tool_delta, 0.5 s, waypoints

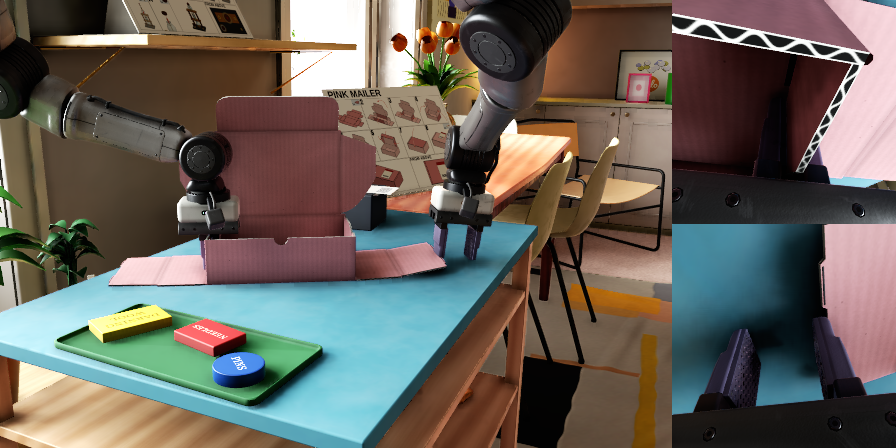R 204 316 1075, -10 100 -1, -99 -10 -10, 43. L -205 324 1039, 0 100 1, -100 0 -9, 3. Base. Camera 341, 0 25 97, 100 0 0

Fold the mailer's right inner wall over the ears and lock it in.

R499537491465500500501 L499501503500500501497 B500500500
